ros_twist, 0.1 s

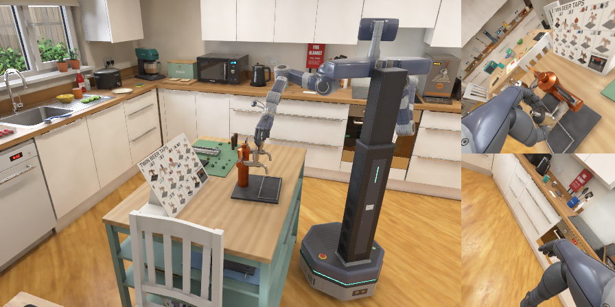R 330 -405 256, 0 0 -100, 100 0 0, 96, tips 15 -12 123, 21 106 124, 4 106 125, -13 107 122, -28 104 102. L 2 595 246, 1 -1 -100, 76 -65 1, 41, tips 15 -19 124, 24 -75 125, 7 -75 126, -10 -41 66, -21 -39 59. Base. Camera -1458 1060 877, 89 -18 -42, -21 -98 0

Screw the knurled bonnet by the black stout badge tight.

right_twist: {linear: {x: 0.000, y: 0.000, z: 0.000}, angular: {x: 0.00, y: 0.00, z: 0.00}}
right_gripper: {position: 0.096}
right_thumb: {thumb_x: 0.000, thumb_y: 0.000, thumb_z: 0.000}
right_index: {index_x: 0.000, index_y: 0.000, index_z: 0.000}
right_middle: {middle_x: 0.000, middle_y: 0.000, middle_z: 0.000}
right_ring: {ring_x: 0.000, ring_y: 0.000, ring_z: 0.000}
right_little: {little_x: 0.000, little_y: 0.000, little_z: 0.000}
left_twist: {linear: {x: 0.001, y: -0.001, z: 0.004}, angular: {x: 0.01, y: -0.02, z: 1.25}}
left_gripper: {position: 0.041}
left_thumb: {thumb_x: 0.000, thumb_y: 0.000, thumb_z: 0.000}
left_index: {index_x: 0.000, index_y: 0.000, index_z: 0.000}
left_middle: {middle_x: 0.000, middle_y: 0.000, middle_z: 0.000}
left_ring: {ring_x: 0.000, ring_y: 0.000, ring_z: 0.000}
left_little: {little_x: 0.000, little_y: 0.000, little_z: 0.000}
cmd_vel: {linear: {x: 0.000, y: 0.000}, angular: {z: 0.00}}
